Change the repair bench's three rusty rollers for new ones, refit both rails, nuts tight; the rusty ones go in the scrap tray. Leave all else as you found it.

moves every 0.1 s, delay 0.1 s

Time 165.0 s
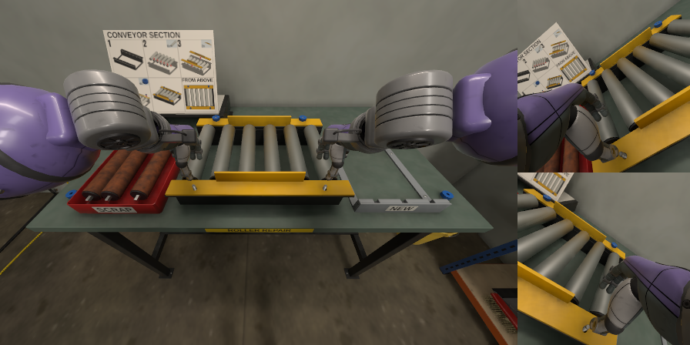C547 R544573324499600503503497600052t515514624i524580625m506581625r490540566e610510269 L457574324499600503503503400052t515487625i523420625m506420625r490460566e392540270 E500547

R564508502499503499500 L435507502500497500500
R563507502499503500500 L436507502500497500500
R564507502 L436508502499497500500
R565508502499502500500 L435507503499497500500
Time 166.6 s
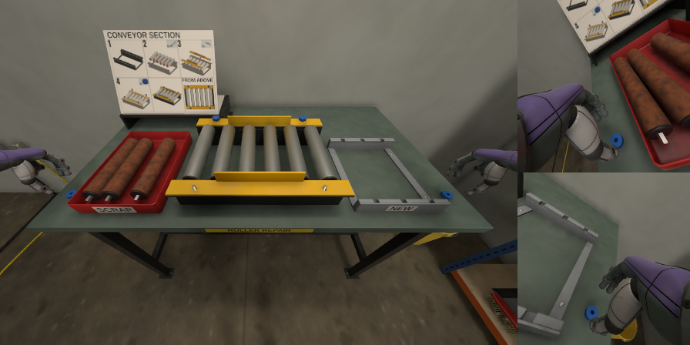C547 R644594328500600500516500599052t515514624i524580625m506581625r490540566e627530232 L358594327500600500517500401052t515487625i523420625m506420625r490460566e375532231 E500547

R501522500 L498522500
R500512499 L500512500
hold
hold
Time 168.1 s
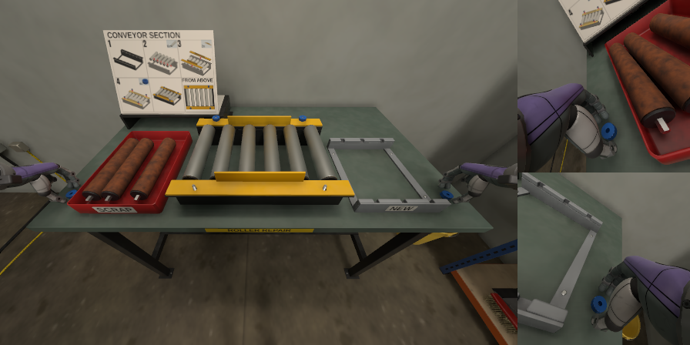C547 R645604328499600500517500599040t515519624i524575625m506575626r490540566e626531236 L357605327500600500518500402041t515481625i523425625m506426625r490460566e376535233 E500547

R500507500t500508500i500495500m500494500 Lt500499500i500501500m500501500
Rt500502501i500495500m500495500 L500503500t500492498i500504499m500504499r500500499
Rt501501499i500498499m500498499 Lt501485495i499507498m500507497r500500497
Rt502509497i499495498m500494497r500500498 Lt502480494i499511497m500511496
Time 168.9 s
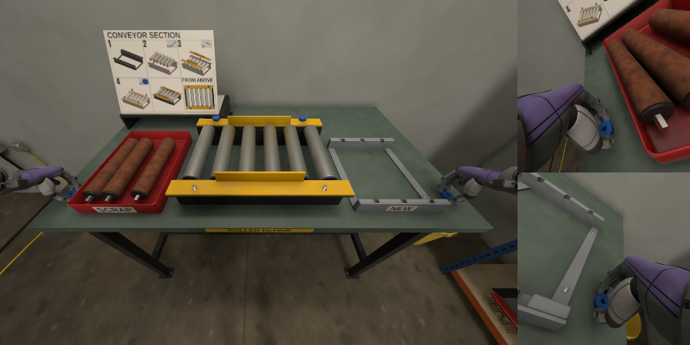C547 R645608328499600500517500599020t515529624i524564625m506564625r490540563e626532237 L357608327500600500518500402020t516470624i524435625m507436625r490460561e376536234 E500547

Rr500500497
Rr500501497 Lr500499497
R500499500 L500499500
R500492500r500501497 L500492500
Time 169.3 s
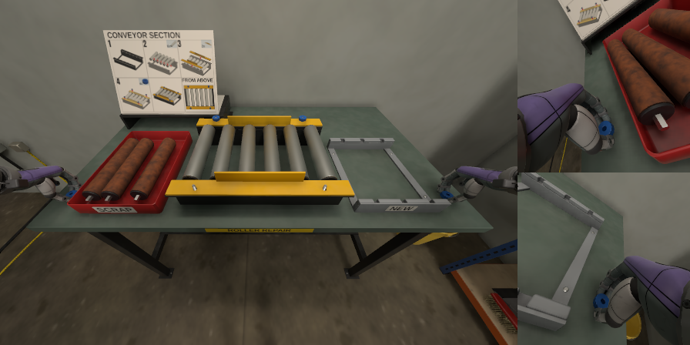C547 R645607328499600500517500599020t515529624i524564625m507564625r490541559e626532237 L357608327500600500518500402020t515471624i524436625m507436625r490459558e376536234 E500547

R499483500 L500482500r500499498
R496468500500499499500 L503468499500501499500
R491457499r500501499 L509457499500502499500
R479454498500497500500 L522454498500503500500
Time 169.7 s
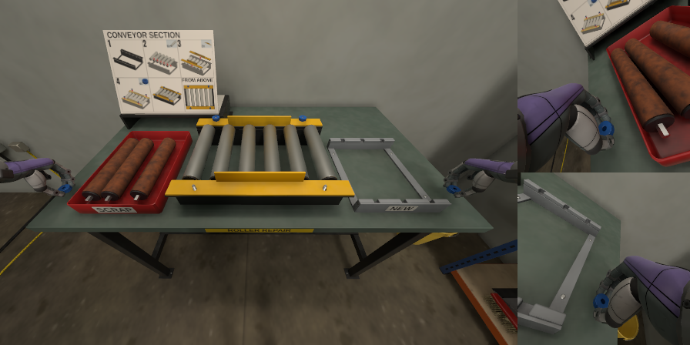C547 R644598328500600500516500599020t515529624i524564625m507564625r490542557e627531234 L358598326500600500517500401020t515471624i524436625m507436625r490458556e375534232 E500547

R465459497500495501500 L535458496500505500500
R452470495500493500500 L548469495500507500500
R442481494499491500500 L558481494500509500500
R438489494499491500500 L562490493499509499500
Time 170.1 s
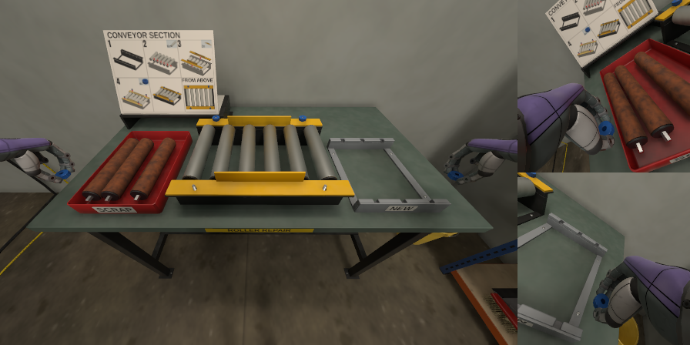C547 R628582326501600501508499600020t515529624i524564625m507564625r490542556e627530228 L374582325499600501509501400020t515471624i524436625m507436625r490458556e375528227 E500547

R435493494500490501500 L564493493499509499500
R436495493500490501500 L564494493500509499500
R436494493499490501500 L565494494500510499500
R437494494499491501500 L563494494499510500500
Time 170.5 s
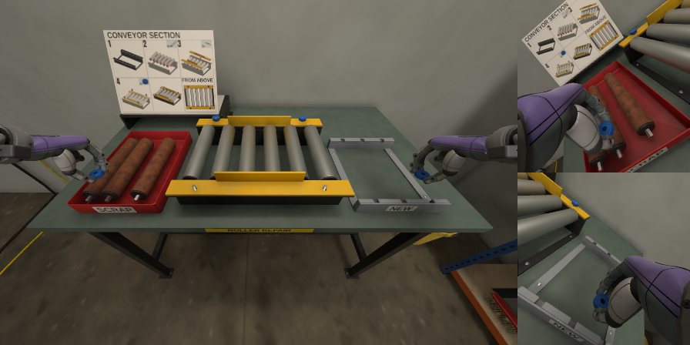C547 R600579323500600500494500600020t515529624i524564625m507564625r490542556e627530227 L401579322500600501496501400020t515471624i524436625m507436625r490458556e375528226 E500547

R437495494500491500500 L563494494500510500500
R435494494500490500500 L565494493500510499500
R436494494500490501500e494488531 L564494493500509499500e506514533
R436494494500491501500 L564494494499509499500e510514539
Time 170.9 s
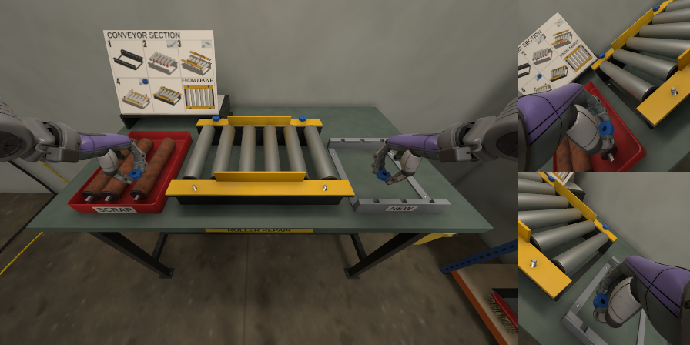C547 R573577320501600500481500598020t515529624i524564625m507564625r490542556e626528236 L428577319500600500482500402020t515471624i524436625m507436625r490458556e376533235 E500547

R438493494500491500500 L563493494500510500500
R445496494499492500500 L556495494500509500500
R454497495500493501500 L547497495500507499500
R469502497500495501500 L531503497499504499500
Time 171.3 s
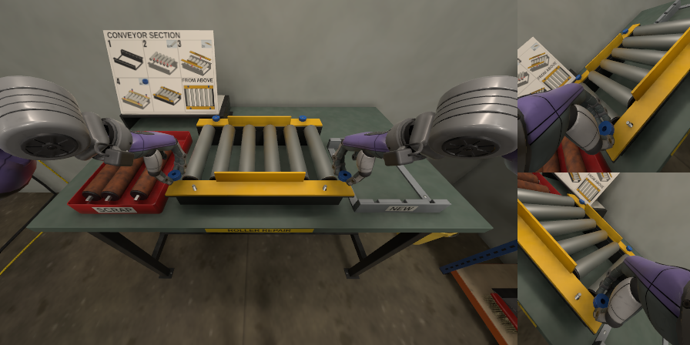C547 R548574317501600500469500595020t515529624i524564625m507564625r490542556e621522252 L454574317500600500469500405020t515471624i524436625m507436625r490458556e381539252 E500547

R485508498 L514508499500502500500
R494507499500499500500 L506507499500501500500
L502503499
hold
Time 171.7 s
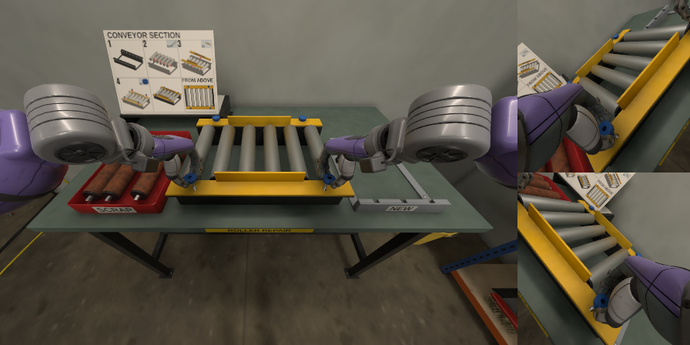C547 R542576317500600500465500594020t515529624i524564625m507564625r490542556e618522259 L460576316500600500466500406020t515471624i524436625m507436625r490458556e385543259 E500547

hold
hold
R500504500 L500505500
R499508500 L500509500
R499509500 L499510500
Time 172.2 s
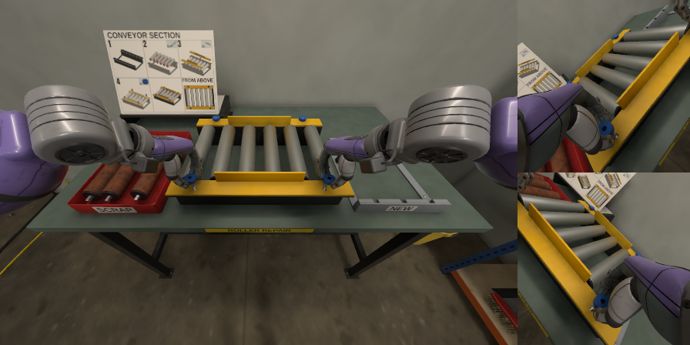C547 R542577317500600500465500594020t515529624i524564625m507564625r490542556e618522259 L460577316500600500466500406020t515471624i524436625m507436625r490458556e385543259 E500547

R500507500 L499508501
R500507500 L500507500
R500507500 L501507500
R500507500 L500507500
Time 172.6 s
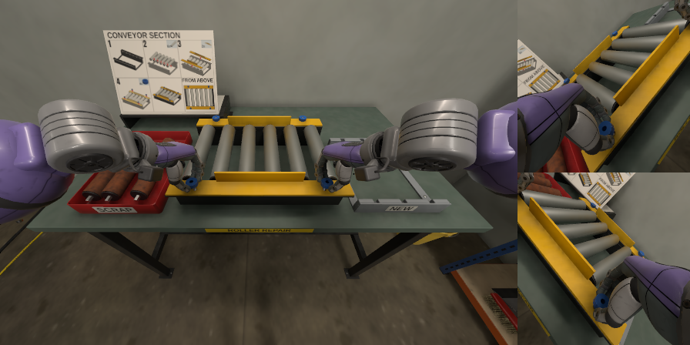C547 R542581317500600500465500594020t515529624i524564625m507564625r490542556e618524260 L460581316500600500466500406020t515470624i524436625m507436625r490458556e385545258 E500547

R500506500 L500506500
hold
hold
Rt501513496i498493498m499494498 Lt502487496i499507498m499506498r500499500
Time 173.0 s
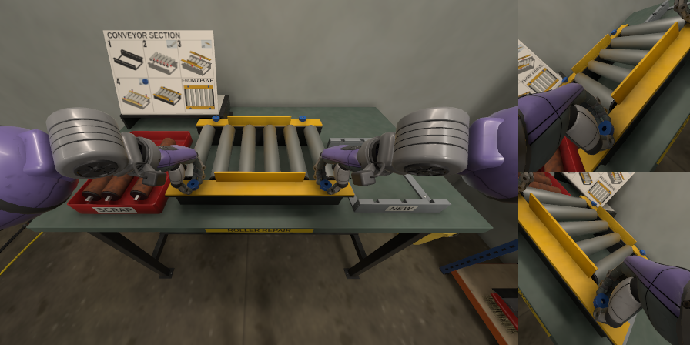C547 R542583317500600500465500594020t515529624i524564625m506564625r490542556e618524260 L460583316500600500466500406020t516471624i524435625m506436625r490457556e385545258 E500547

Rt500504499i499498499m500498499 Lt501495499i500502499m500502499
Rt500499500i500501500m500501500 Lt500501500i500499500m500499500r500501500
Rt500499500 Lt500501500i500499500r500501500
Rt500498500i500502500m500502500 Lt500502500i500498500m500498500
Rt500498500i500502500m500502500 L500501500t500502500i500498500m500498500
Rt500494500i500506500m500506500r500499501 Lt500506500i500494500m500494500r500500502
Rt500489500i500511500m500511500r500499505 Lt500511500i500489500m500489500r500501505
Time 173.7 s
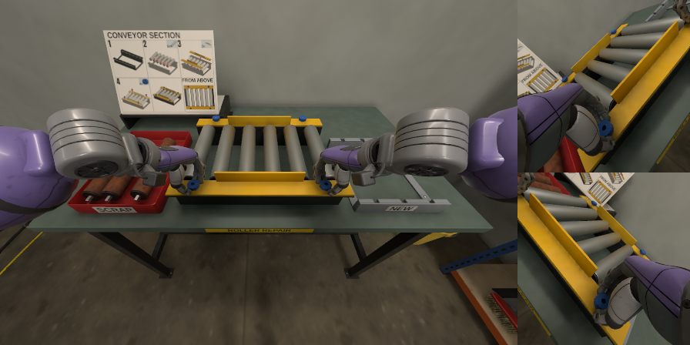C547 R542583317500600500465500594026t515526624i524567625m506567625r490542556e618524260 L460583316500600500466500406026t516473624i524432625m506432625r490458556e385546258 E500547

Rt500485500i500515500m500515500r500499505 Lt500516500i500485500m500485500r500501506
Rt500486500i500514500m500514500r500499506 Lt500515500i499487500m500486500r500501506
Rr500499505 Lr500501505
Rr500499504
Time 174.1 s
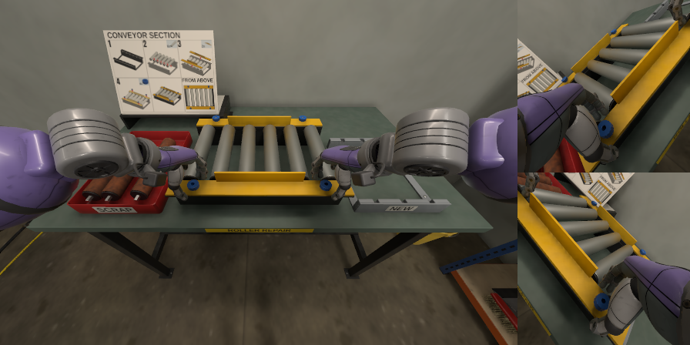C547 R542583317500600500465500594059t515510624i524584625m506584625r490541563e618524260 L460583316500600500466500406060t515490624i524416625m506416625r490459563e385546258 E500547

Lr500500502
Rr500500501
Lr500500501
R500500500501500500500
R500500501 L500500501501500500500
R499499502501500501500 L501499502502500499500
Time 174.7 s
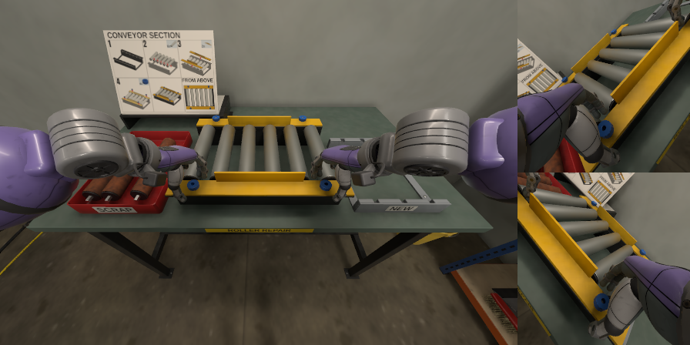C547 R542583317500600500465500594063t515508624i524586625m506586625r490540566e618525260 L460583316500600500466500406064t515493624i523414625m506414625r490460566e385546258 E500547

R499498502502500501500 L501499502502500499500
R499498502503500501500 L501499502502500499500
R498499503503500501500 L501499503503500499500
R498499503503500501500 L501498503503500499500
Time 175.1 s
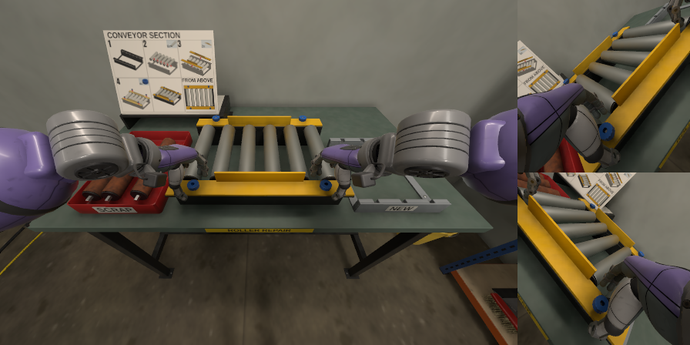C547 R541582318499600503465497594063t515508624i524586625m506586625r490540566e618525260 L460583317501600503466503406064t515493624i523414625m506414625r490460566e385546257 E500547

R499499503503500501500 L501498503503500499500
R499499503503500501500 L501499503
R499499503502500501500 L501499503502500500500
R500499502501500501500 L501499502502500500500
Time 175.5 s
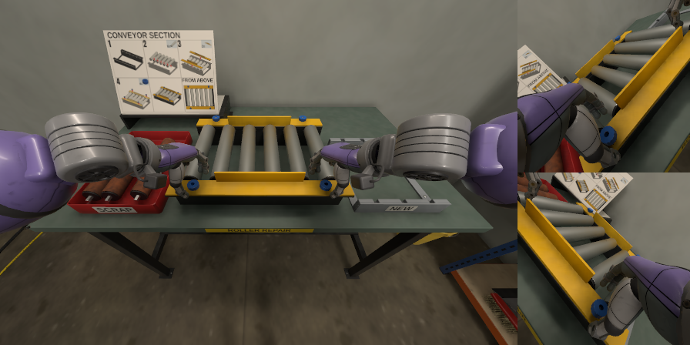C547 R541582319498600507465492593063t515508624i524586625m506586625r490540566e618525260 L460582319503600507466507406064t515493624i523414625m506414625r490460566e385546257 E500547

hold
hold
hold
R490500507e493495513 L497500511
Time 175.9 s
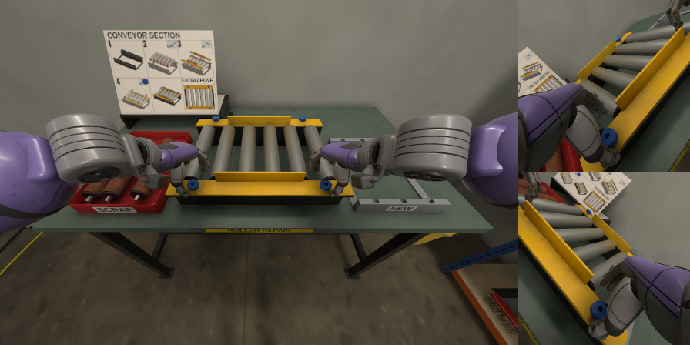C547 R541581320497600508465491593063t515508624i524586625m506586625r490540566e618526259 L461582319503600508466509406064t515493624i523414625m506414625r490460566e385546257 E500547

R482500514e487493523 L495500522
R483500519 L499501526
R490500521t501503501 L505500522
R501500520t498506501 L513500515t502493501e510503516
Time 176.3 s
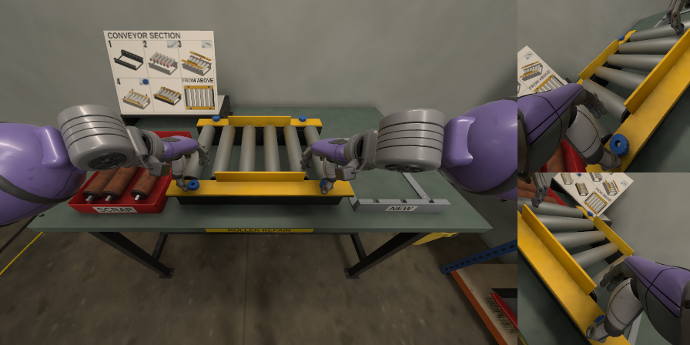C547 R535582324497600508465492593068t517503624i524586625m506586625r490540566e614524267 L460582326503600508466508406070t513499624i523414625m506414625r490460566e387547260 E500547

R510501517t496507501 L519500508t505492501e510502516
R517501509 L519500497t508492501e508504511
R520501499t492502499 L515501487t509496501
R517501489t492498499 L506501480t507502500
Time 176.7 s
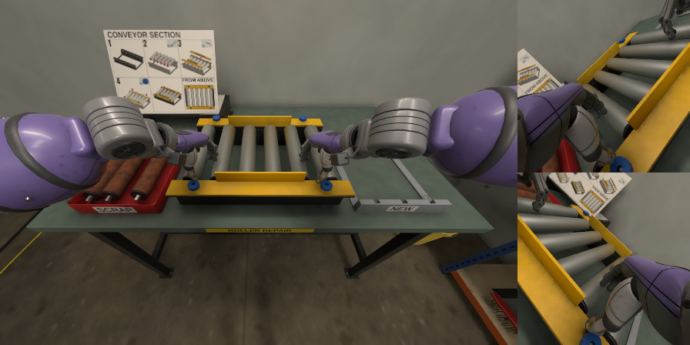C547 R537581330497600508466491594059t519512625i524586625m506586625r490540566e614524267 L465582330503600508466509406059t512487624i523414625m506414625r490460566e391548265 E500547

R510501481t494493499 L497501479t505506500
R501501480t498489500 L487501484t501509500
R492501482t502488500 L482502491t497511500
R484501490t505490500 L482501503t494509500
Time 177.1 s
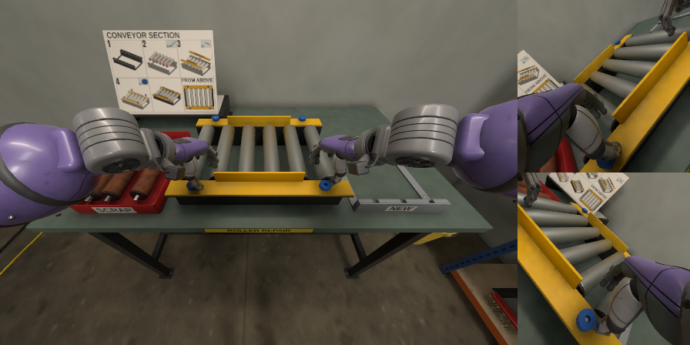C547 R541581325497600509465491593058t508513624i524586625m506586625r490540566e617525261 L465582323503600509466509406058t523487624i523414625m506414625r490460566e388548262 E500547

R481500500t508495500 L485501512t491506500
R484500511t508500501e489494518 L493501519t490501500
R490500518t508504501 L502500521t491495500
R500500521t504506501 L512500517t495491500
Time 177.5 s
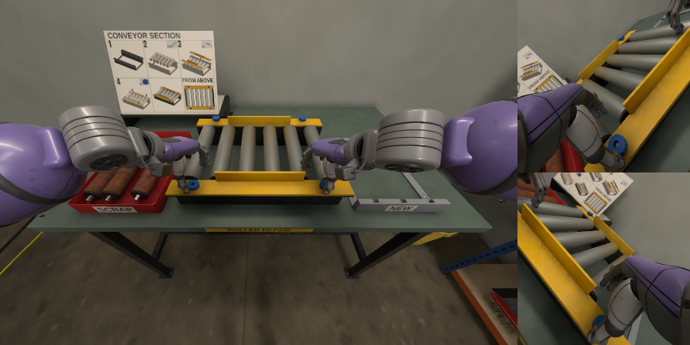C547 R535582324497600508465491593072t515499624i524586625m506586625r490540566e614524267 L460582326503600508466508406074t516503624i523414625m506414625r490460566e386547260 E500547

R510501518t500509501 L518500508t501489500
R517501509t496508500 L519500496t505491501
R520501499t491507500 L515500487t508494501
R517501489t489501500 L507501481t510500501e497498496
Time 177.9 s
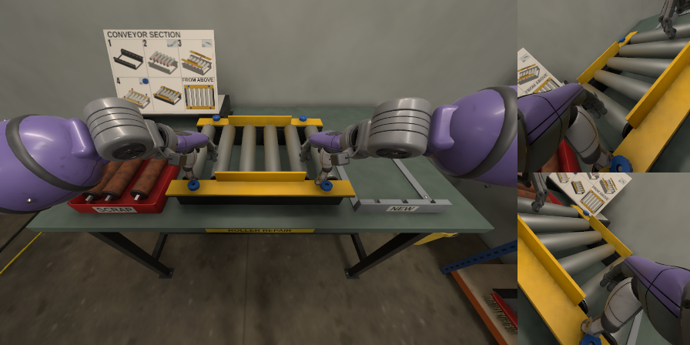C547 R537581330497600508466491594062t525509625i524586625m506586625r490540566e614523267 L465582330502600508466509406061t506489623i523414625m506414625r490460566e391549265 E500547

R511502481t489494500 L498501479t510506501
R502502478t493489500 L488502482t507511501
R492502480t498485500 L481503489t501515501
R484501489t503487500 L480502502t496514500
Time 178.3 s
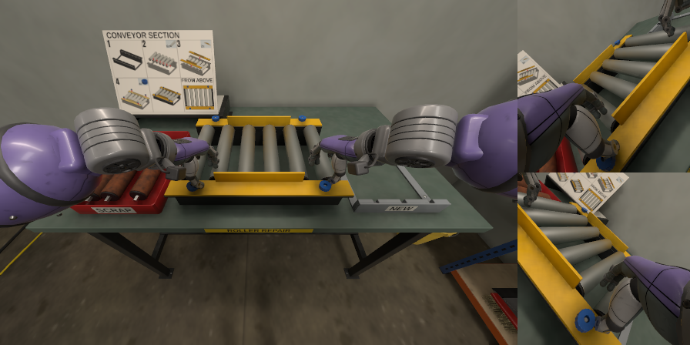C547 R541582325497600509466491593055t508516624i524586625m506586625r490540566e617525261 L465582323503600509466509406054t522483624i523414625m506414625r490460566e388548262 E500547

R480500500t507492500 L484501513t492510499
R484500511t508498500 L493501520t491503499
R490500519t507503500 L503500521t491497500
R500500521t504506500e495495508 L513499516t494493500
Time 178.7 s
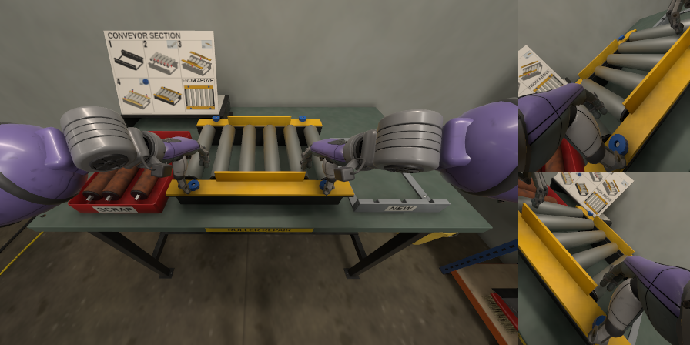C547 R535582324497600508465491593073t513498624i524586625m506586625r490540566e614525267 L460583326503600508466508406074t518503624i523414625m506414625r490460566e387547260 E500547

R510501519t499507500 L519500509t500491501
R518501509t496506500 L519500497t505492501
R521501499t492504501 L516500487t509493501
R518501488t490499500 L508501480t513498501
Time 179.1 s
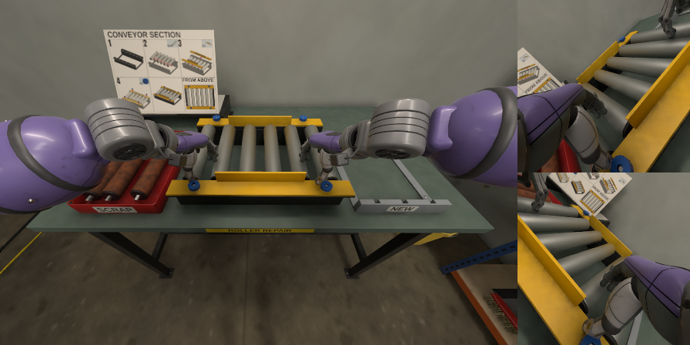C547 R537582331497600508466491594061t523510624i524586625m506586625r490540566e614523267 L465582330502600508466509406063t504492623i523414625m506414625r490460566e391549265 E500547

R512502480t490494500 L498501477t513506501
R501502478t494489500 L488502481t509511501
R491501481t500487500 L481502490t502514501
R484500491t504491500 L481501503t497511500e488490486
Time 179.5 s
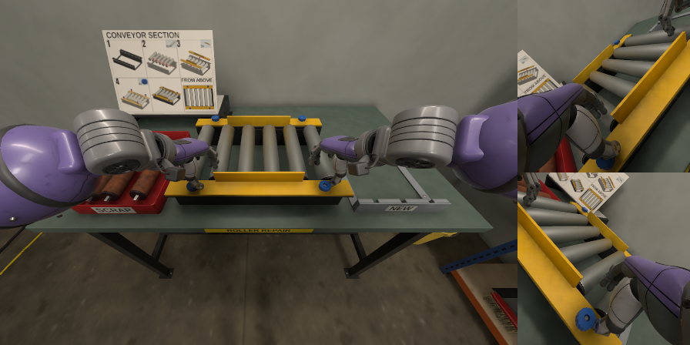C547 R541582325497600508465491593059t508512624i524586625m506586625r490540566e617525261 L465582323503600509466509406057t522486624i523414625m506414625r490460566e388548262 E500547

R481500500t507495501 L485501513t493507499
R484501511t507500501 L494501519t492502499
R490501518t507504501 L503500521t492496500
R500500520t503508501e493496509 L512500517t495492500
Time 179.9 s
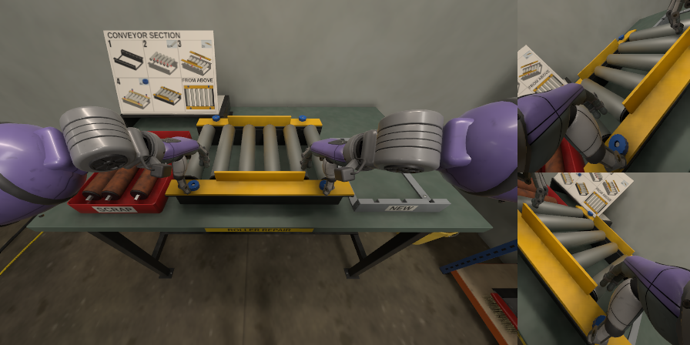C547 R535582324497600508465491593073t514498624i524586625m506586625r490540566e614525267 L460583326502600508466508406074t518503624i523414625m506414625r490460566e386546260 E500547

R510500519t500510501 L519500509t501491501
R518500510t496510500 L520500497t505492501
R522501499t492506500 L517500487t509494501
R518501488t491500499 L508501479t511499501
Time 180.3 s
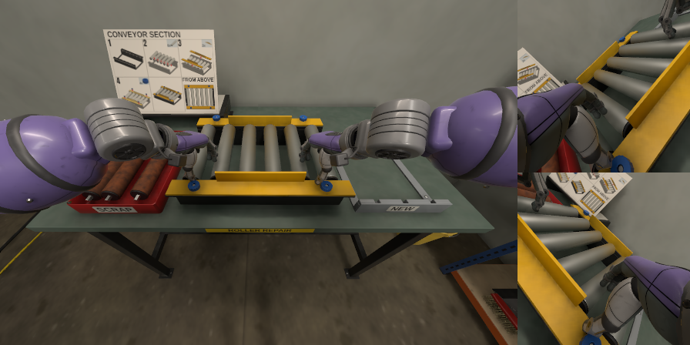C547 R537582331497600508466491594061t522510625i524586625m506586625r490540566e614523267 L465582330502600508466509406062t506491624i523414625m506414625r490460566e391548265 E500547

R511501481t492494500 L497502477t510506501
R501501478t496490500 L487502482t506510500
R491501481t500488500 L481502491t500512500
R483501489t504490500 L480501503t497509500
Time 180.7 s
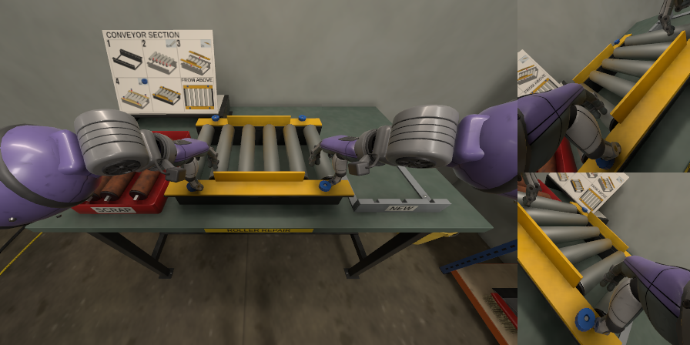C547 R542582326497600508466491593055t510516624i524586625m506586625r490540566e617525261 L466582323503600509466509406056t521485624i523414625m506414625r490460566e388548262 E500547

R480501500t508494500 L484501513t493507500
R483501511t508499501e487494520 L494500520t492501500
R490500519t508503501 L503500521t492496500
R501500522t504506501 L513500517t495492500
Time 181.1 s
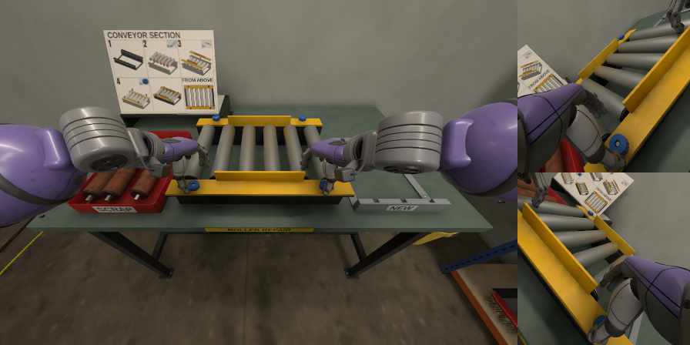C547 R535582324497600508465491593071t514500624i524586625m506586625r490540566e614524267 L460583326503600508466508406074t518502624i523414625m506414625r490460566e386547260 E500547

R511501518t500508500 L520500509t500490500
R519501509t496507500 L522500496t504491501e510503513
R525500500t491506500 L519500484t509494501
R524501489t489500500 L512501476t510500501
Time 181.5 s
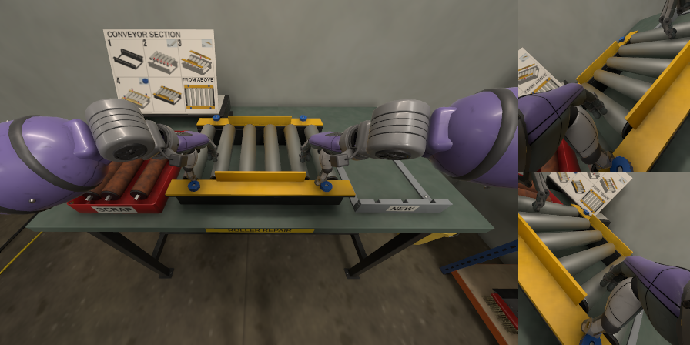C547 R537582330497600508466491594061t525510624i524586625m506586625r490540566e614523267 L465582330503600508466509406061t506490623i523414625m506414625r490460566e391549265 E500547

R517502480t490494500 L501502474t509506501
R501500474t495493500 L485500479t505506500
R489499475t500497500 L475500487t500504500
R489500484t503498500 L481500495t498503500
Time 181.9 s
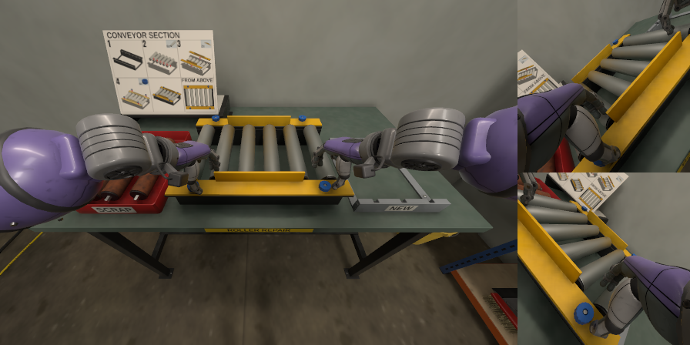C547 R543582324497600508466491593062t512509624i524586625m506586625r490540566e618525259 L466583321503600509466509406061t518490624i523414625m506414625r490460566e388548262 E500547

L493500499t497501500
hold
hold
R491500507 L497500512
